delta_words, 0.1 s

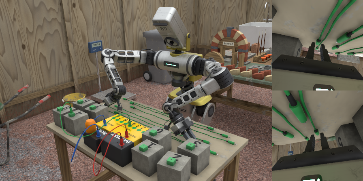R -239 696 1572, -54 71 45, -64 0 -77, 20. L 243 697 1097, 50 71 -49, 70 0 72, 20. Base. Camera 724, -2 35 94, 100 5 0

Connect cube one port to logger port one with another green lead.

R down 11 L left 6 down 7 near 6 tipaway 0 B500500500
